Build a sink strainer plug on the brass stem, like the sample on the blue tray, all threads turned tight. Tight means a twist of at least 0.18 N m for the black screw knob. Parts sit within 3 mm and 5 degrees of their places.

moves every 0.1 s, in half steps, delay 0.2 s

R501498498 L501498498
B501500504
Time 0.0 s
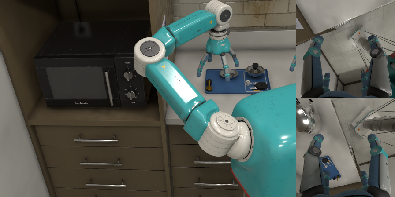C535 R626701574499600499404499472126t500427623i572500623m500572623r428500623e698660569 L542689564500600501596500528126t500573623i573500623m500427623r427500623e485649522

B502500513
B503500528
R498496496 L498496496 B505501542
R497496498 B507502552
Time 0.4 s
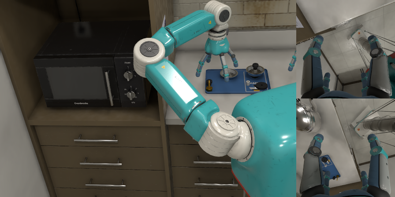C535 R623701577499600499405499468126t500427623i572500623m500572623r428500623e695660574 L540689563500600501595500531126t500573623i573500623m500427623r427500623e484649519

B508504559
B509505565
L499498497 B510507566
R498498499 B510510561
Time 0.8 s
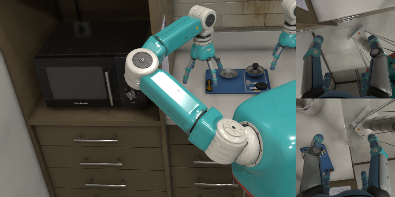C535 R603700584499600499413499450126t500427623i572500623m500572623r428500623e674660595 L524689554500600501587500549126t500573623i573500623m500427623r427500623e477649500

B510513559
B510515556
B509518546
B508520534
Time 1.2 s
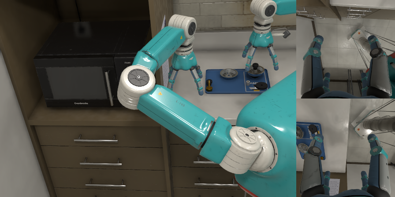C535 R579700587500600499427499432126t500427623i572500623m500572623r428500623e645660615 L508689541500600501574500568126t500573623i573500623m500427623r427500623e475649478

B506522524
L502496501 B504523511
B502524504
hold
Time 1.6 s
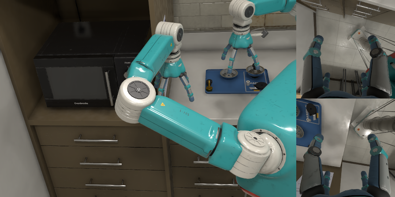C535 R565701589500600499435499424126t500427623i572500623m500572623r428500623e629660623 L500689535500600501566500575126t500573623i573500623m500427623r427500623e475649468

R505496496
hold
hold
R500500500t500503500i497500500m500497500r503500500 B500500500
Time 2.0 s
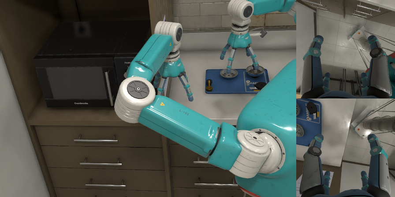C535 R566701589500600499435499424126t500427623i572500623m500572623r428500623e629660623 L500689535500600501566500575126t500573623i573500623m500427623r427500623e475649468

R501502503500502500500t500505502i492500503m500492503r508500503
R497504508500504500500t500503500i498500500m500498500r502500500
R496506509t500504501i494500502m500494502r506500502 L503496495
R495510511500502500500t500514503i478500504m500478504r522500504
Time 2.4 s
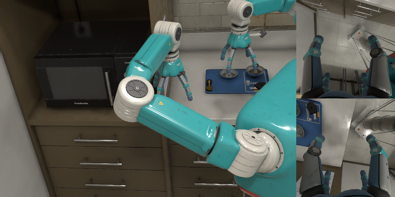C535 R565701590500600499433499426123t500431624i568500625m500568625r432500625e629660623 L500689536500600501566500575126t500573623i573500623m500427623r427500623e474649469

R491514516500504500500t500502499i499500498m500499498r501500498 L499498497
R491518520500504500500t500499498i504500497m500504497r496500497
R491520523500504500500t500497497i507500496m500507496r493500496
R493520524502506501500t500502499i500500498m500500498r500500498
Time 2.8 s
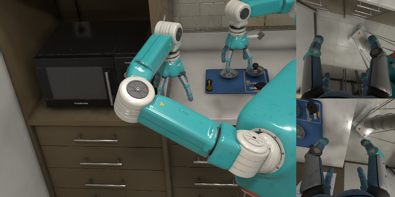C535 R563705594500600499432499427111t500437624i561500625m500561625r439500625e629662624 L500689535500600501566500575126t500573623i573500623m500427623r427500623e474649468

R491524528502506501500t500506499i497500499m500497499r503500499 L504496498
R490526532500506500500t500507500i496500500m500496500r504500500 L502498501
R487528533500506500500i495500500m500495500r505500500 L501498503
R488526531500506500500t500502500i495500500m500495500r505500500
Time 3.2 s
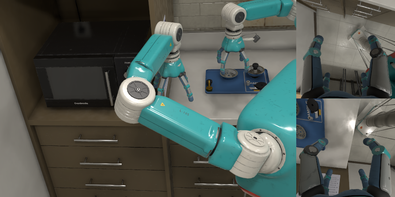C535 R561711600500600499429499430105t500442623i560500623m500560623r440500623e629666625 L500689534500600501566500575126t500573623i573500623m500427623r427500623e474649468

R490526529500504500500t500505500i495500500m500495500r505500500
R488526531502506501500t500504500i495500500m500495500r505500500
R488526531502506501500t500505500i495500500m500495500r505500500
R488526531500506500500i495500500m500495500r505500500
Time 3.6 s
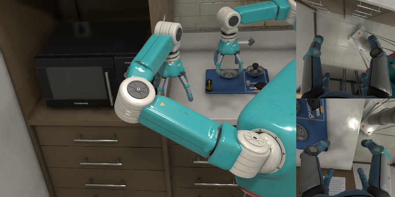C535 R558717607500600499426499433094t500447623i554500623m500554623r446500623e628669625 L500689535500600501566500575126t500573623i573500623m500427623r427500623e475649468

R488526531500506500500t500505500i495500500m500495500r505500500
R488526531501506498500t500506500i495500500m500495500r505500500
R488526531500506500500i495500500m500495500r505500500
R487526533502506501500t500506500i495500500m500495500r505500500
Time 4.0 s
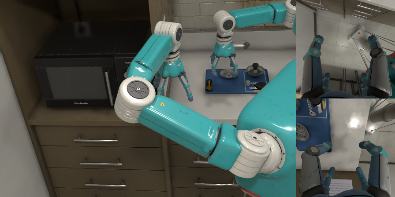C535 R555724614500600499423500437083t500452623i548500623m500548623r452500623e626673626 L500689535500600501566500575126t500573623i573500623m500427623r427500623e475649468

R488526531502506501500t500504500i495500500m500495500r505500500
R490526529500506500500t500504500i495500500m500495500r505500500
R488526531500506500500t500505500i495500500m500495500r505500500
R487526530500506500500t500505500i495500500m500495500r505500500
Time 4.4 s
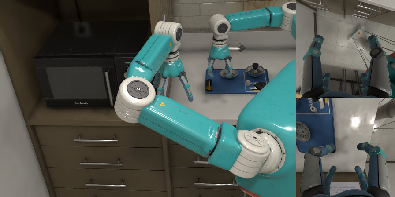C535 R552730622500600499420500440072t500458623i543500623m500543623r457500623e624676626 L500689535500600501566500575126t500573623i573500623m500427623r427500623e474649468

R487526530500506500500t500505500i495500500m500495500r505500500e484508499
R488526531502506501500t500505500i495500500m500495500r505500500
R488526531502504501500t500505500i495500500m500495500r505500500
R488526531500504500500t500505500i495500500m500495500r505500500
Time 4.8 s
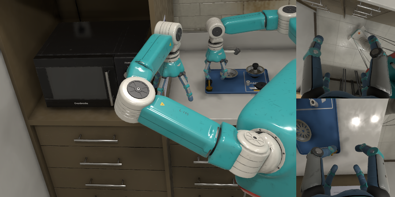C535 R548737629500600500417500444060t500464623i537500623m500537623r463500623e621679626 L500689535500600501566500575126t500573623i573500623m500427623r427500623e474649468

R488524531500506500500t500505500i495500500m500495500r505500500 L503498499
R489522526t500505500i495500500m500495500r505500500
R491520523502504501500t500505500i495500500m500495500r505500500
R494518520502504501500t500504500i495500500m500495500r505500500
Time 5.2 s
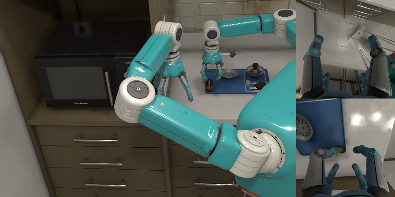C535 R546743636500600499415500447048t500471623i532500623m500532623r468500623e617683625 L500689535500600501566500575126t500573623i573500623m500427623r427500623e475649468

R493514517500504500500t500505500i495500500m500495500r505500500
R494510513500504500500t500504500i495500500m500495500r505500500
R495506511500504500500t500505500i495500500m500495500r505500500
R497504508t500504500i495500500m500495500r505500500
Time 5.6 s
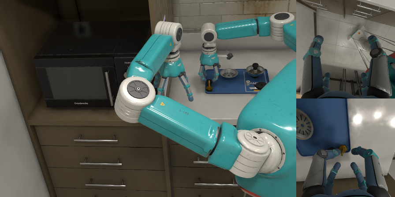C535 R544747640500600500414500449036t500476623i526500623m500526623r474500623e615685625 L500689535500600501566500575126t500573623i573500623m500427623r427500623e475649468

R501502503502502501500i495500500m500495500r505500500
R502500501t500505498i492500497m500492497r508500497
R502496501500502500500t500501500i498500500m500498500r502500500
Rt500505498i493500497m500493497r507500497
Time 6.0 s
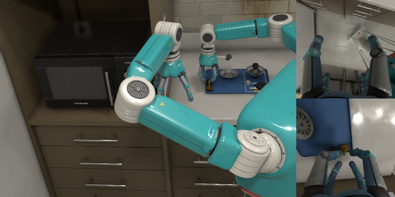C535 R543748641500600500413500451025t500481623i520500623m500520623r480500623e614686624 L500689535500600501566500575126t500573623i573500623m500427623r427500623e475649468

Rt500498501i502500501m500502501r498500501
Rt500498501i502500501m500502501r498500501
hold
R501498498
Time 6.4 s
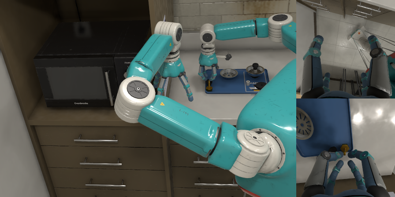C535 R543748641500600500413500451023t500482623i518500622m500518622r482500622e614686624 L500689535500600501566500575126t500573623i573500623m500427623r427500623e475649468

hold
R502496497
hold
hold
hold
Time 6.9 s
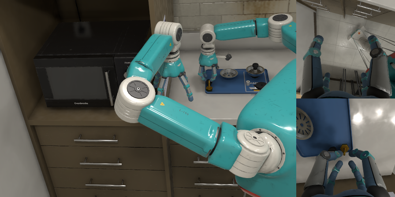C535 R543748641500600500413500451025t500481623i519500623m500519623r481500623e614686624 L500689535500600501566500575126t500573623i573500623m500427623r427500623e475649468

R503500502
R505506503t500501500
R505514503t500504498i494500498m500494498r506500498
R503522502t500501500i501500500m500501500r499500500
R503524499i500500501m500500501r500500501
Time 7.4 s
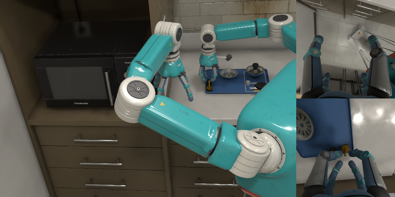C535 R544750642500600500413500451023t500482623i518500623m500518623r482500623e614687624 L500689535500600501566500575126t500573623i573500623m500427623r427500623e475649468

R501522498t500498501
R501516498
R501512498
hold
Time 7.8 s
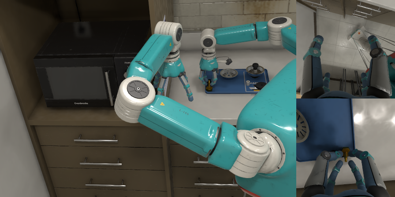C535 R544755642500600500413500451024t500482623i519500624m500519624r481500624e614689624 L500689535500600501566500575126t500573623i573500623m500427623r427500623e475649468

hold
Rt500504500i495500500m500495500r505500500
Rt500505500i494500500m500494500r506500500
Rt500505500i494500500m500494500r506500500
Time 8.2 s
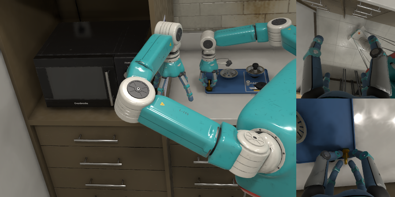C535 R544756642500600500413500451022t500482623i518500624m500518624r482500624e613690624 L500689535500600501566500575126t500573623i573500623m500427623r427500623e475649468

Rt500505500i494500499m500494499r506500499
Rt500505500i494500499m500494499r506500499
Rt500505500i494500500m500494500r506500500
Rt500505500i495500500m500495500r505500500
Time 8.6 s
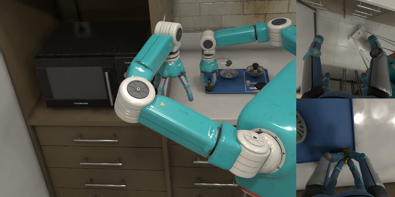C535 R544756642500600500413500451008t500489623i511500623m500510623r490500623e613690624 L500689535500600501566500575126t500573623i573500623m500427623r427500623e475649468

Rt500501499i498500499m500498499r502500499
Rt500505496i491500494m500491494r508500494
Rt500509493i485500490m500486490r514500490
R501496498t500511493i483500489m500483489r517500489
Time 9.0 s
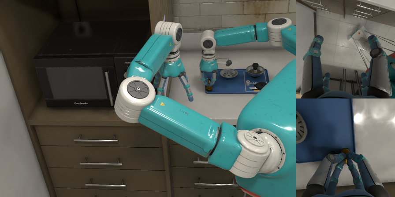C535 R544756642500600500413500451005t500491623i509500624m500509624r491500623e614690624 L500689535500600501566500575126t500573623i573500623m500427623r427500623e475649468

R501484498m500484490
R501468498t500510495m500485491r516500491
R507446497
R515428496
